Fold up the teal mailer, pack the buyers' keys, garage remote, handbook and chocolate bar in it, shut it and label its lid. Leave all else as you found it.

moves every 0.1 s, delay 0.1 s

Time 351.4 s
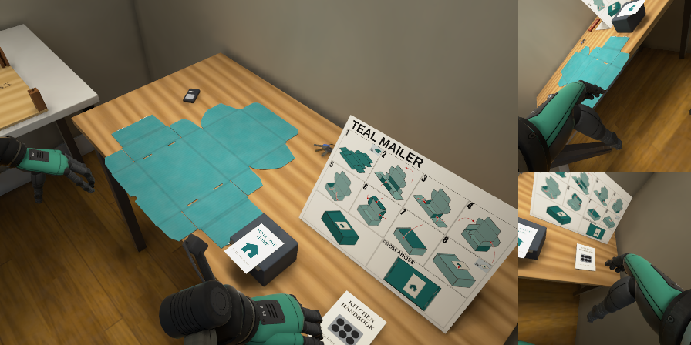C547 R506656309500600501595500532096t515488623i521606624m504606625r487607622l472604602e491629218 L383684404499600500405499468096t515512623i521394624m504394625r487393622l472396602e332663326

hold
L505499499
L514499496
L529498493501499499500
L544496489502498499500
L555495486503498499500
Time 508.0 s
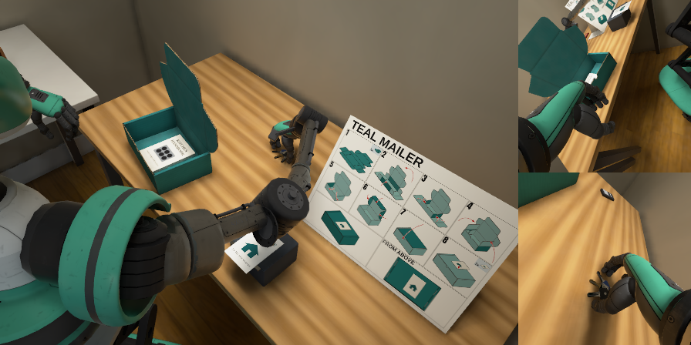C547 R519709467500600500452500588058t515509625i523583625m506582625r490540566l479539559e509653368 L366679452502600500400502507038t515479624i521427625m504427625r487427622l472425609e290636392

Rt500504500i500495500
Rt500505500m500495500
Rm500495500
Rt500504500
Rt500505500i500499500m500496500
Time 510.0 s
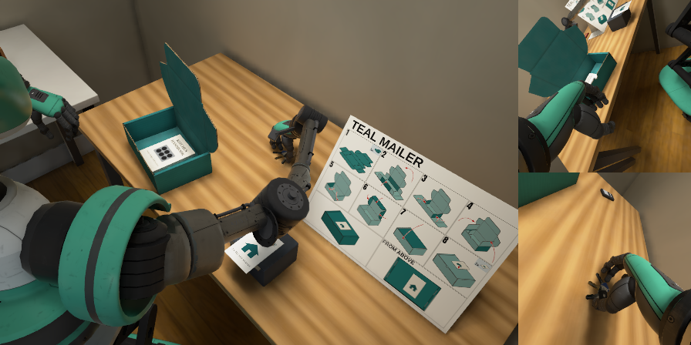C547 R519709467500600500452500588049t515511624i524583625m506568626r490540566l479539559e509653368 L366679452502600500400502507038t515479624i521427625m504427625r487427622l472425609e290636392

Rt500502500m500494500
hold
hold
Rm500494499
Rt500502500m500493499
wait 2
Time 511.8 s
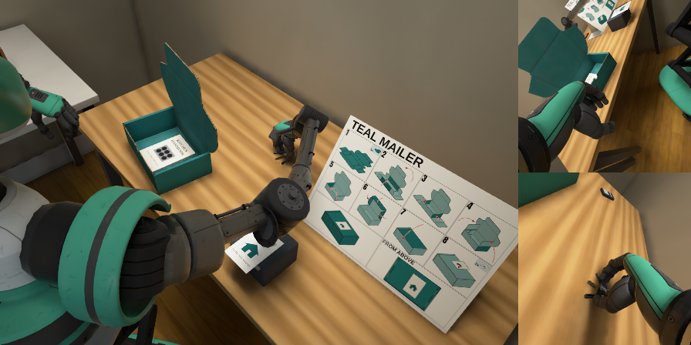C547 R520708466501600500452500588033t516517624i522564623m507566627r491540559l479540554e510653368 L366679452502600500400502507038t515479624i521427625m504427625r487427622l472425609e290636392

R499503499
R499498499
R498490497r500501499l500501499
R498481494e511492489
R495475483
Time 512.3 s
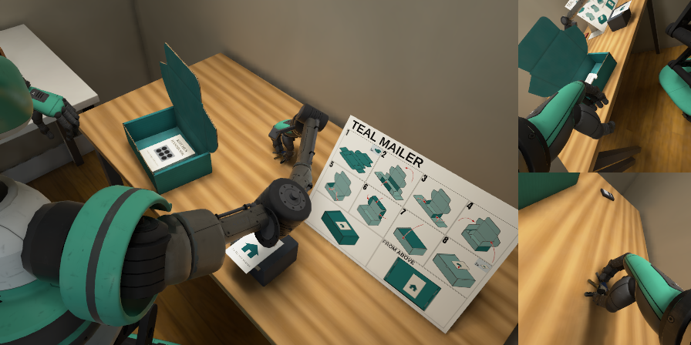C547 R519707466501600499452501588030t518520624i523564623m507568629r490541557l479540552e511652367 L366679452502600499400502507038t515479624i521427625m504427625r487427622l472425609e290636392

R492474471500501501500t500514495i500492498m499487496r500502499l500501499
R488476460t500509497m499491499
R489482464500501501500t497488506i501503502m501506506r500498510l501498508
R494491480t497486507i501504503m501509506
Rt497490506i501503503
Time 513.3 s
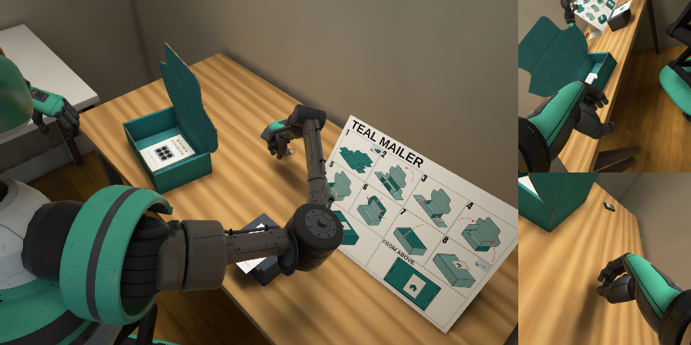C547 R515695451501600500454501589001t515539624i524559625m506550625r490540566l479539560e522648348 L366679452502600499400502507038t515479624i521427625m504427625r487427622l472425609e290636392

R501501503t500485500i500511500m500518500
R501501505t500482500i500516500m500518501
R502502506t500481500i500518500m500518500
R502502508t500481500i500518500m500518500
R503502509t500484500i500515500m500515500
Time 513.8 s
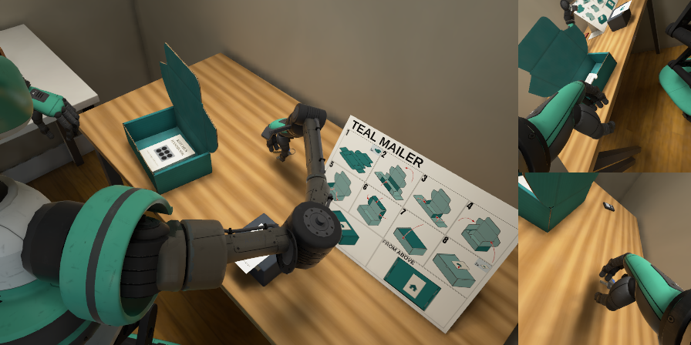C547 R515695453500600500454501589038t515521625i524574625m506573625r490540566l479539560e522648350 L366679452502600500400502507038t515479624i521427625m504427625r487427622l472425609e290636392

R502502509
R503502509
R502502509500499500500
R503502509
R502503508
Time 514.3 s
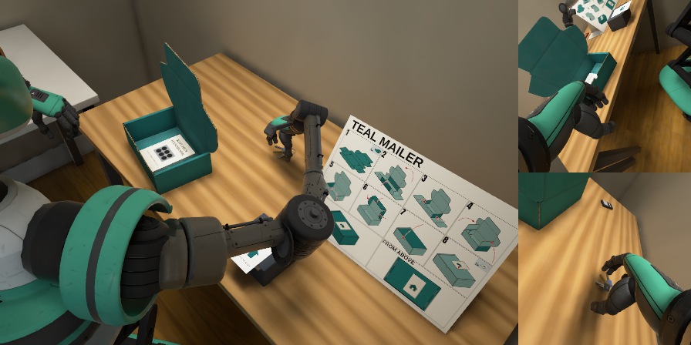C547 R517696457500600499453501588068t515505625i524588625m506588625r490540566l479539560e519649355 L366679452502600500400502507038t515479624i521427625m504427625r487427622l472425609e290636392

R503502508
R503502509
R503502509
R502503509
R502502509
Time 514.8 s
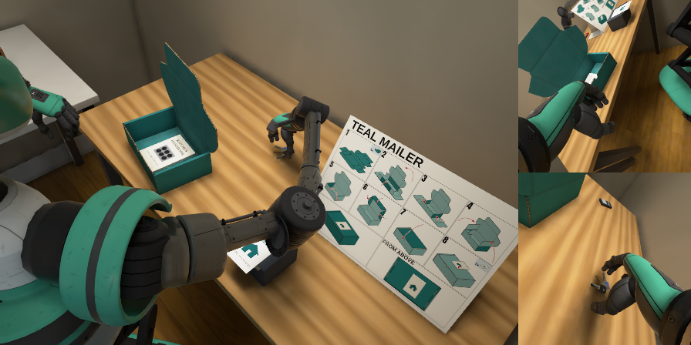C547 R518698462500600499453501588069t515505625i524588625m506588625r490540566l479539560e516650361 L366679452502600500400502507038t515479624i521427625m504427625r487427622l472425609e290636392

R502502508
R502502508
R502501506
R502501505
hold
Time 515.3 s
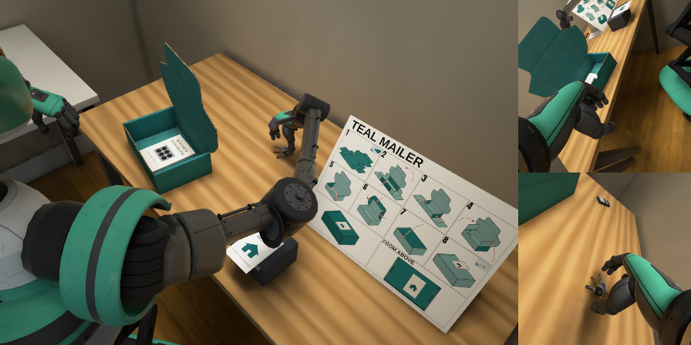C547 R519699466500600499453500588069t515505625i524588625m506588625r490540566l479539560e512650366 L366679452502600500400502507038t515479624i521427625m504427625r487427622l472425609e290636392

hold
hold
hold
R500500501499503499500
R501502503499508499500
R501503505500516500500
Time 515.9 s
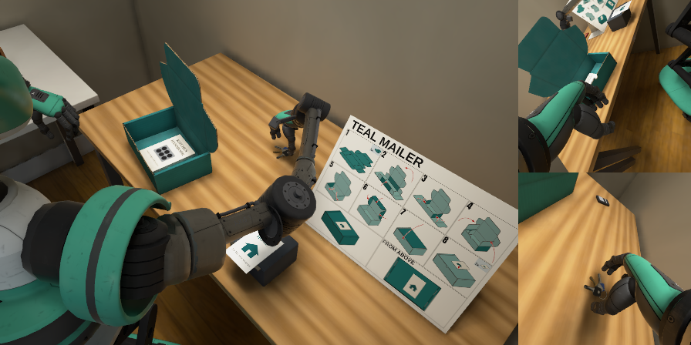C547 R519699466500600499454501589069t515505625i524588625m506588625r490540566l479539560e512649367 L366679452502600500400502507038t515479624i521427625m504427625r487427622l472425609e290636392

R502506507501522500500
R502508507501522500500
R501511506500518499500
R501514503500512499500
R500515502500506500500
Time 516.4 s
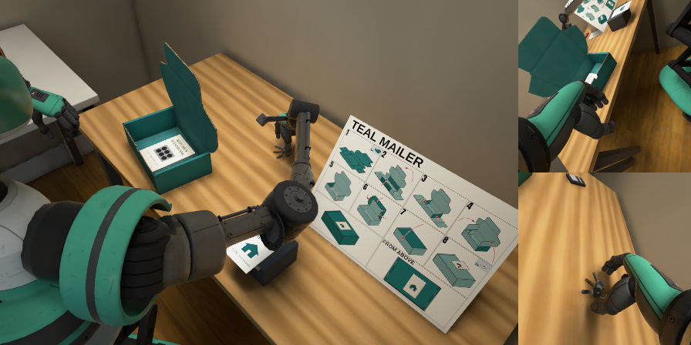C547 R520703470500600499484501599069t515505625i524588625m506588625r490540566l479539560e513651364 L366679452502600500400502507038t515479624i521427625m504427625r487427622l472425609e290636392

R500515500500502500500
R500512500
R500508499
R500505499m500501500
R500505499
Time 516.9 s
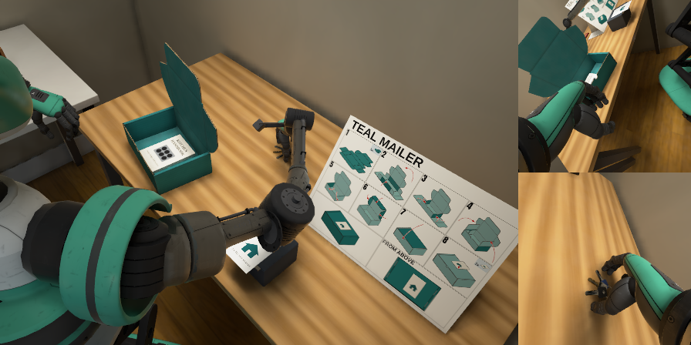C547 R520709470501600499490501599068t515505625i524589625m506588625r490540566l479539560e512653365 L366679452502600500400502507038t515479624i521427625m504427625r487427622l472425609e290636392

hold
hold
R500503499m500502501
R501501499
R501500499499502500500m500503501
R502500499499503500500
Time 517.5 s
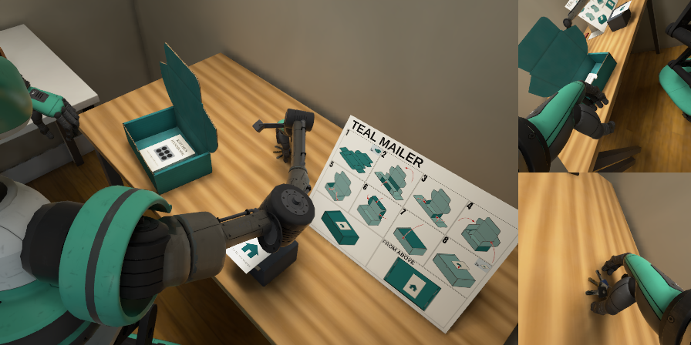C547 R520709470501600500491500600069t515505624i524589625m506588625r490540566l479539560e512653364 L366679452502600500400502507038t515479624i521427625m504427625r487427622l472425609e290636392

R502501499499504500500e502496500
R502502500499504500500
R502503500m500501500
R501505500
hold
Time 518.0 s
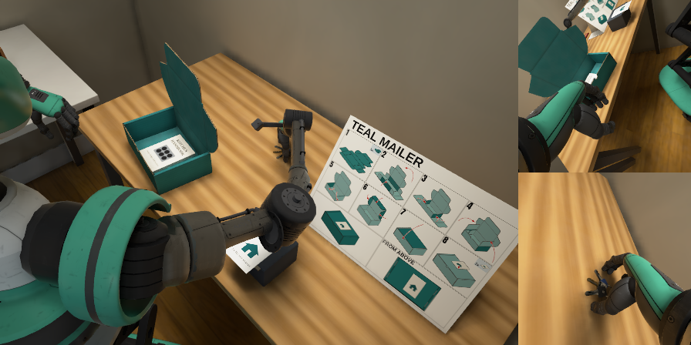C547 R521709470501600499495501600069t515505624i524589625m507590625r490540566l479539560e513652364 L366679452502600500400502507038t515479624i521427625m504427625r487427622l472425609e290636392

hold
Rt500502500i500497500m499498501
Rt500505500i500495500m499495501
Rm499495500
Rt500504500i500495500m500495500
Rt500504500i500495500m500495500
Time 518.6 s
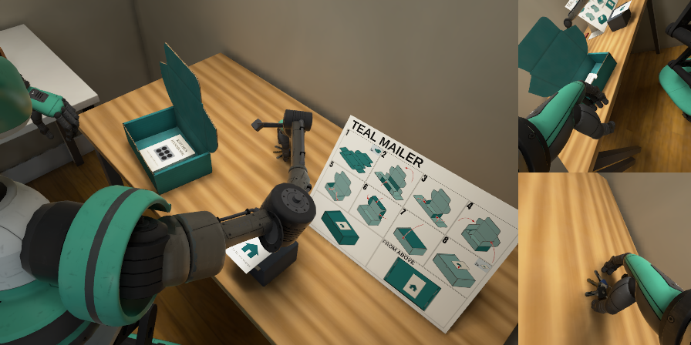C547 R521709471501600500495500600062t515509624i524585625m506586625r490540566l479539560e513653364 L366679452502600500400502507038t515479624i521427625m504427625r487427622l472425609e290636392

Rt500504500m500495500
Rt500504500m500495500
Rt500504500i500495500m500495500
Rt500504500m500495500
Rt500504500m500495500
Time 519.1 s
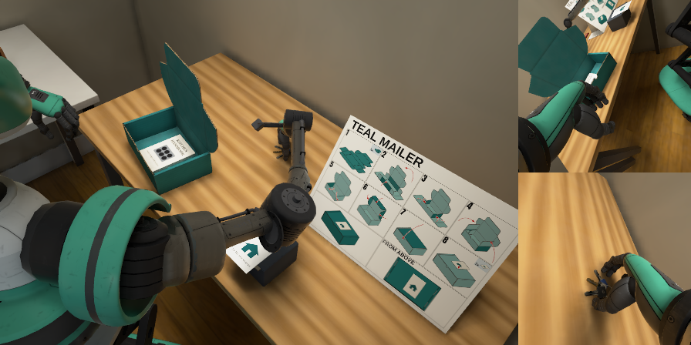C547 R521709470500600500496500600055t515512624i524584625m507581625r490540566l479539560e512653364 L366679452502600500400502507038t515479624i521427625m504427625r487427622l472425609e290636392

Rt500504500m500495500
Rt500504500i499495500m500495500
Rt500504500m500496500
Rt500504500i499500500m500496500
Rt500504500m500496500
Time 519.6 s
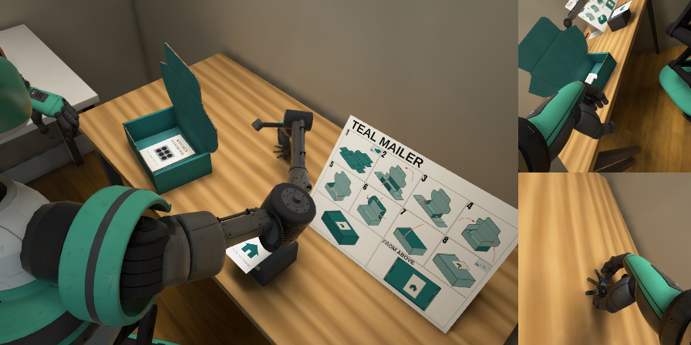C547 R521709470500600500496500600048t515515625i524583625m506573625r490540566l479539560e512653364 L366679452502600500400502507038t515479624i521427625m504427625r487427622l472425609e290636392

Rt500505500m500496500
Rt500501500i500499500m499500500
Rt501512498i500494500m500495499r500500499l500500499
Rt502523495i499488499m500490497r500500497l500500497
Rt502530492i499484498m500486495l501500497
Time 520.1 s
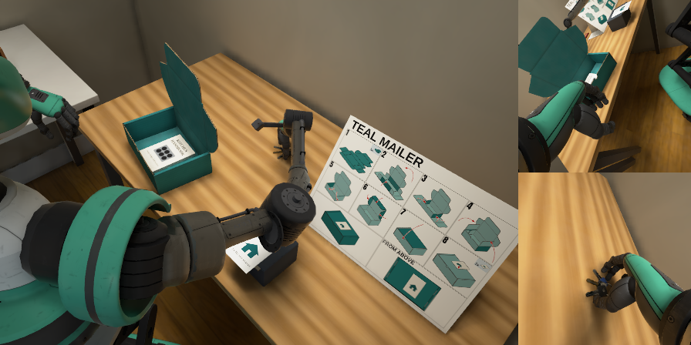C547 R521709470500600500496500600041t516520624i524581625m506572625r490540565l479539559e512652364 L366679452502600500400502507038t515479624i521427625m504427625r487427622l472425609e290636392

Rm499486495r500500497
Rt501525493i499490499m499483495r500500497l501501498
Rt502524493l500500498
Rt502524492r500500497l500500498
Rr500500497l500500498
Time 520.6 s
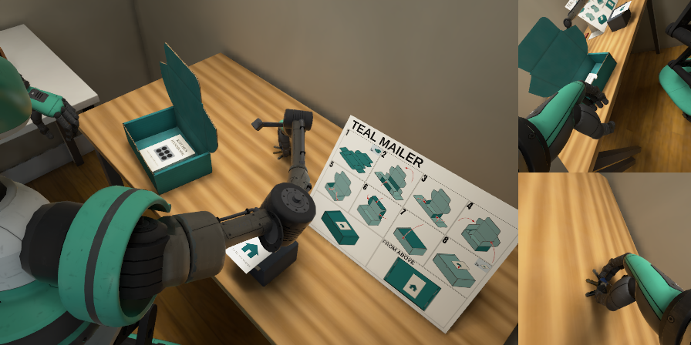C547 R521709470501600499496501600030t516526624i523570625m506571626r490540561l479540555e512652364 L366679452502600500400502507038t515479624i521427625m504427625r487427622l472425609e290636392

hold
Ri499494498r500501497l500501498
R500503500
R500500500
R500496500t502524492r499501499l500501499
R500490500
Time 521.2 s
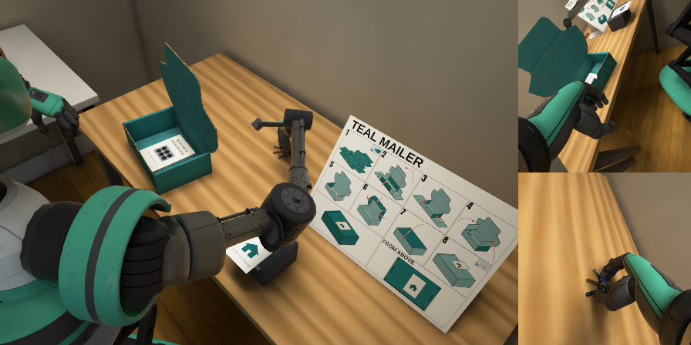C547 R521709470501600498495502600030t516526623i523570625m506572626r490541557l479540552e513652364 L366679452502600500400502507038t515479624i521427625m504427625r487427622l472425609e290636392

R500484500
R500483500r500501499l500501499
R500486500
R500491500
hold
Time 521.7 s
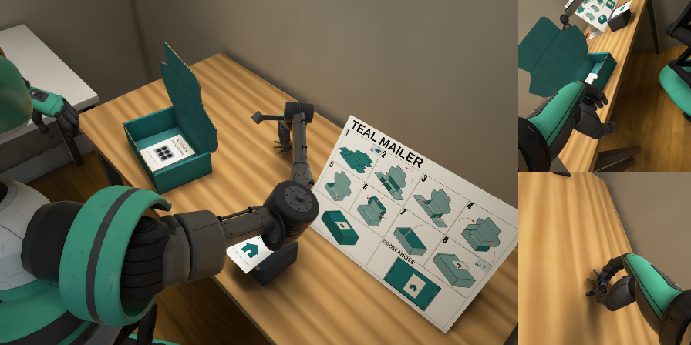C547 R521703470501600499495501600030t516526623i523571625m506572626r490542556l478542551e514650364 L366679452502600500400502507038t515479624i521427625m504427625r487427622l472425609e290636392

hold
hold
R498497493
R495494485500498500500
R492490474500496500500
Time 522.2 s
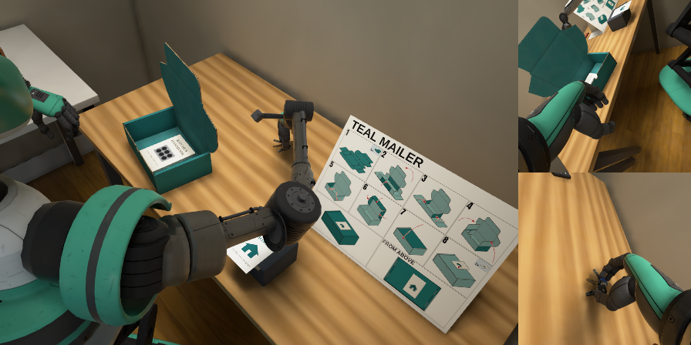C547 R520701468501600499495501600030t516526623i523571625m506572626r490542556l478542551e516650361 L366679452502600499400502507038t515479624i521427625m504427625r487427622l472425609e290636392

R488486464500494501500
R486483457500492501500
R485482454500492501500
R484482454500492501500
R482482455500492501500
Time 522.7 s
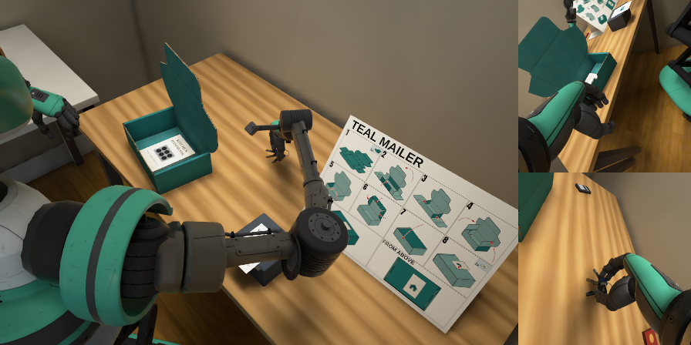C547 R513693447501600500483500598030t516526623i523571625m506572626r490542556l478542551e525645340 L366679452502600499400502507038t515479624i521427625m504427625r487427622l472425609e290636392

R478484457500491501500
R474485459499491501500
R469487461499491501500
R466488463499491501500
R463489466499491501500
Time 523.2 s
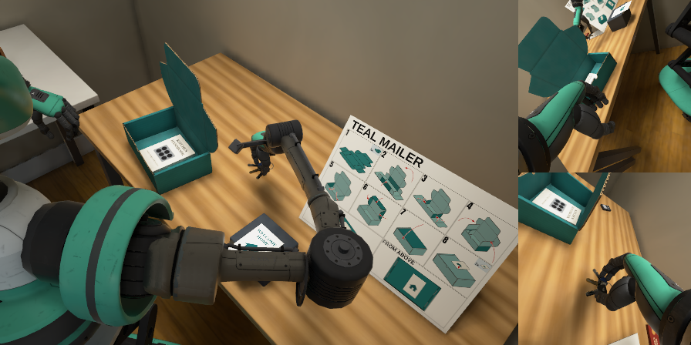C547 R501686429501600500469500595030t516526623i523571625m506572626r490542556l478542551e529636326 L366679452502600499400502507038t515479624i521427625m504427625r487427622l472425609e290636392

R462489471499492501500
R458490480500492501500
R454492490500492501500
R451494499499493501500
R450494506499494500500e498522533
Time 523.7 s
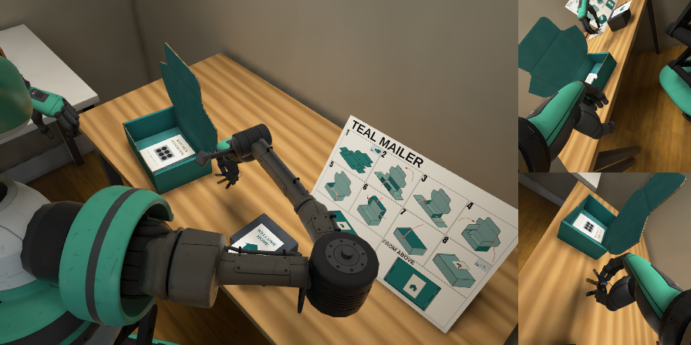C547 R478682418501600500455500589030t516526623i523571625m506572626r490542556l478542551e529633324 L366679452502600500400502507038t515479624i521427625m504427625r487427622l472425609e290636392

R452496513500495500500e494526541
R455497521500496500500e490528547
R459500528500497501500
R462500533500498500500
R463501536500498500500
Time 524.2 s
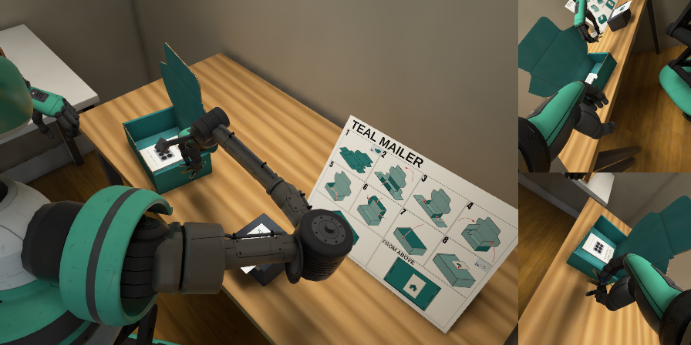C547 R456681430500600499450501586030t516526623i523571625m506572626r490542556l478542551e523647347 L366679452502600500400502507038t515479624i521427625m504427625r487427622l472425609e290636392

R463501536
R463501536500499500500
R463501536
R465501535501499499500
R468501532
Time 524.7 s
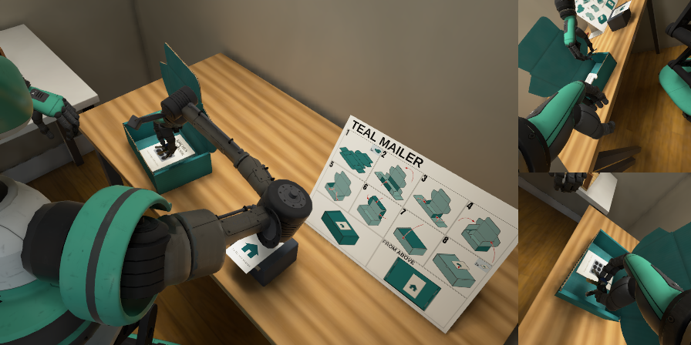C547 R437682448501600498448502585030t516526623i523571625m506572626r490542556l478542551e507653370 L366679452502600500400502507038t515479624i521427625m504427625r487427622l472425609e290636392

R476501524501499500500
R484501516
R493500508
hold
hold
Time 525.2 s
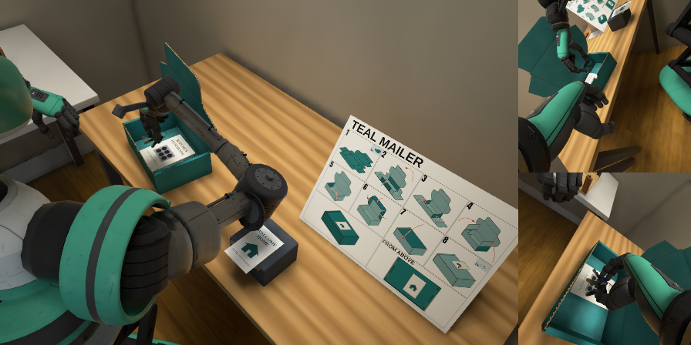C547 R430682456501600498447502585030t516527623i523571625m506572626r490542556l478542551e500653378 L366679452502600500400502507038t515479624i521427625m504427625r487427622l472425609e290636392

R500500500
hold
R500503500
R499509499
R499519498e501504497
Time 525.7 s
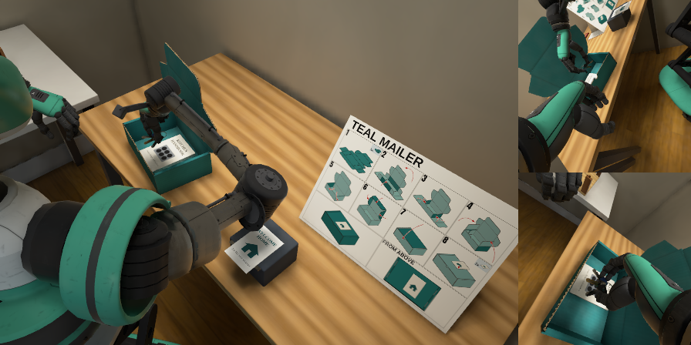C547 R430683456501600499447501585030t516527623i523571625m506572626r490542556l478542551e500654378 L366679452502600500400502507038t515479624i521427625m504427625r487427622l472425609e290636392

R498530498
R499537499
R500539499
R501533499
R500525499
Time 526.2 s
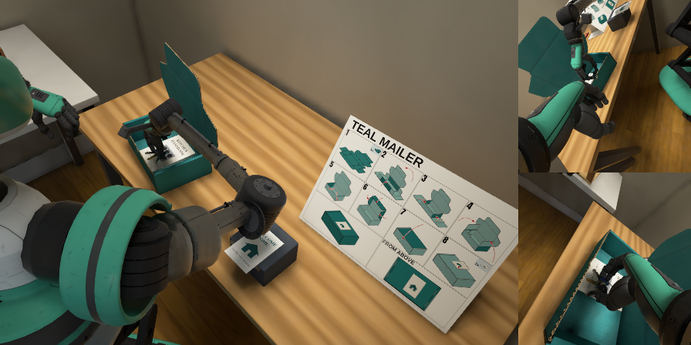C547 R429699455501600498447502585030t516527623i523571625m506572626r490542556l478542551e499659375 L366679452502600499400502507038t515479624i521427625m504427625r487427622l472425609e290636392

R500516500
R500510500
R500505500
hold
R500500499
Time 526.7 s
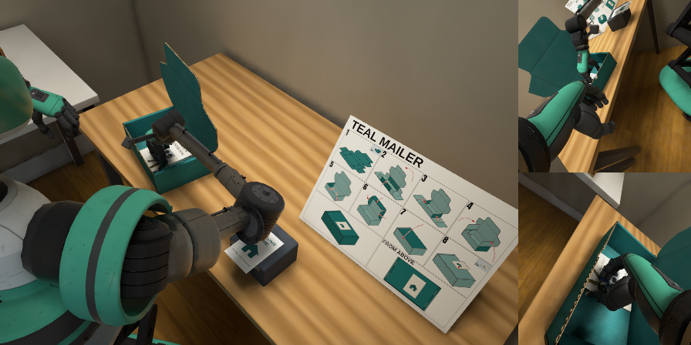C547 R429706455501600499447501585030t516527623i523571625m506572626r490542556l478542551e499662373 L366679452502600500400502507038t515479624i521427625m504427625r487427622l472425609e290636392

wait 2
Rr500501500
Rt501514496i500498500m500489496r500500501l500499501
Rt499497501i500507501m501502499r500499506l501498505
Rt499484501i500513501m501511499
Rt499481501i500514500m501513499r500499504
Rt499482500i500508500m500512500r500498504l500500502
Rt500493500m500505500l500500502
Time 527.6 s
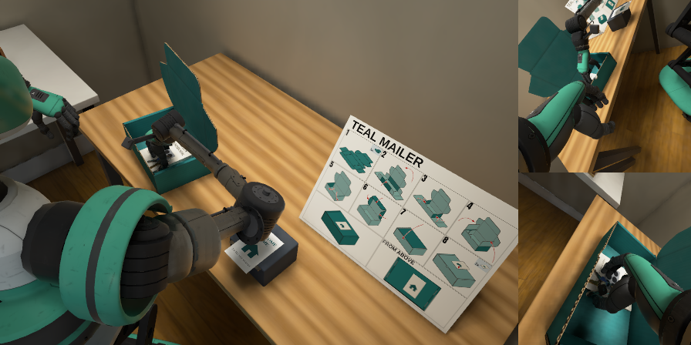C547 R429706455501600499447501585056t515512624i523583625m507583625r490541562l479540556e499662373 L366679452502600500400502507038t515479624i521427625m504427625r487427622l472425609e290636392

Rt500499500m500501500r500499503
Rm500499500l500500502
Rr500501501
Rt500501500r500501501
R500497500l500499501
R500493500
R500482500
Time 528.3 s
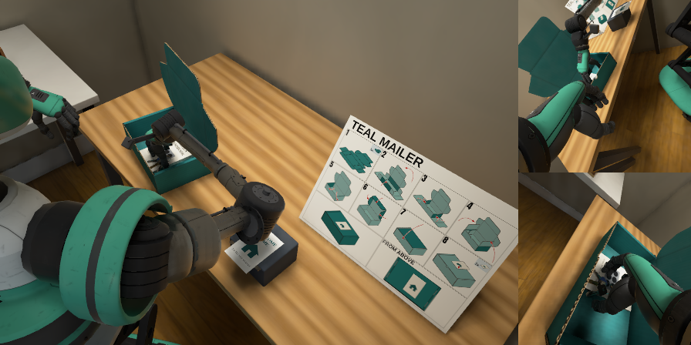C547 R429705455501600499447501585061t515509624i523585625m506585625r490540566l478539559e499661373 L366679452502600500400502507038t515479624i521427625m504427625r487427622l472425609e290636392

R500471500l501500500
R500461501
R500458500
R500465500e502484508
R500476500
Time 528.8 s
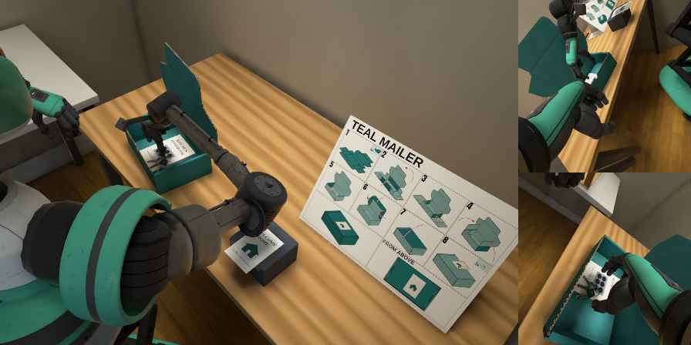C547 R429689455500600499447501585061t515509624i523585625m506585625r490540566l479539559e500657376 L366679452502600500400502507038t515479624i521427625m504427625r487427622l472425609e290636392

R500488500
hold
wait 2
Rt505502501i501503500
Rt530519499i501516498m500511502r500499505l500500501
Rt551542486i503540488m499536498r498509535l500499514
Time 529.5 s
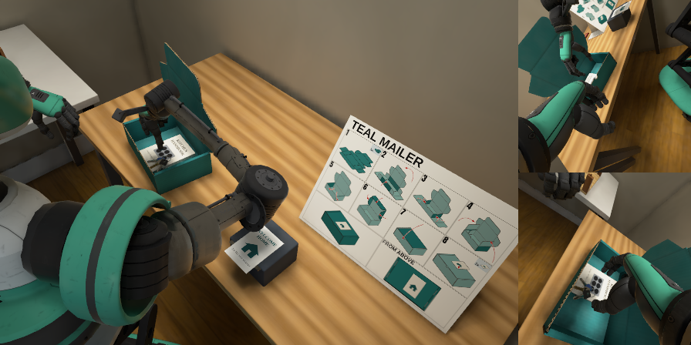C547 R429684455501600499447501585061t518510625i524586625m506585625r490540566l479539559e500654377 L366679452502600500400502507038t515479624i521427625m504427625r487427622l472425609e290636392

Rt550564468i502549477m498556486r494551554l492520540
Rt521572455i502540475m498550481r493595532l481562538
Rt489559460m499529483r494595497l480582511
Rt486532477i500508492m499511491r498559477l485562490
Rt493510492i499499501m500502498r500517488l495521489
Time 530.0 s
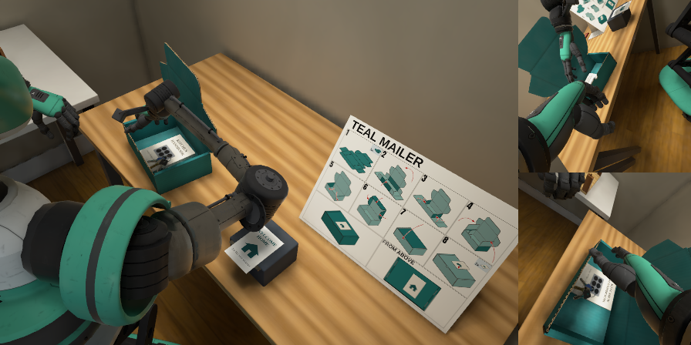C547 R429685455501600499447501585038t570590583i527640601m505645610r483624614l462593604e500654377 L366679452502600500400502507038t515479624i521427625m504427625r487427622l472425609e290636392

Rt500493505i493478519m499478513r500496504l499503497
Rt493478513i490445530m499431515r502457521l503480511
Rt481465513i492418523m501403482r505413503l512442507
Rt468457502i497428508m502422455r507410466l518427482
Rt470464494m503463458r506442450l514444459
